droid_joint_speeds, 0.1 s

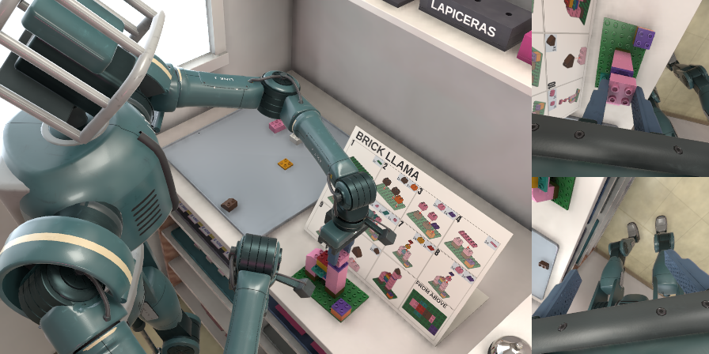R joints 50 38 -59 132 -106 97 -95, 298 -77 214, -7 26 -96, -5 -96 -26, 110. L joints 73 22 -86 85 -105 91 18, 471 78 148, -6 6 -100, -71 -70 0, 30. Torso joints 491. Base. Camera 347 -661 1120, -3 70 -71, 100 3 -1

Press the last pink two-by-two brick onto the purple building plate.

[0.00, 0.00, 0.00, 0.00, 0.00, 0.00, 0.00, 0.00, -0.02, -0.01, -0.01, -0.02, -0.02, -0.02, -0.01, 1.00, 0.000, 0.000, 0.000, 0.00]
